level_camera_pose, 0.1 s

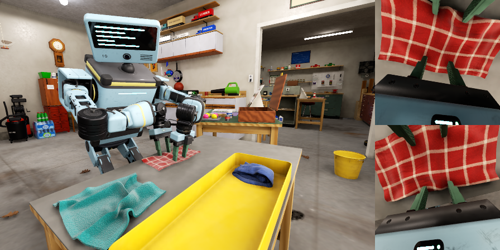R -121 287 847, 14 98 -13, -65 -1 -76, 50. L -42 286 773, -17 98 13, 65 1 76, 50. Base. Camera 302, 0 18 98, 100 2 0
R470572462514598487435499424050 L490571443483598513565501576050 B500500500

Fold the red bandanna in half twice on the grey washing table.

L490572443
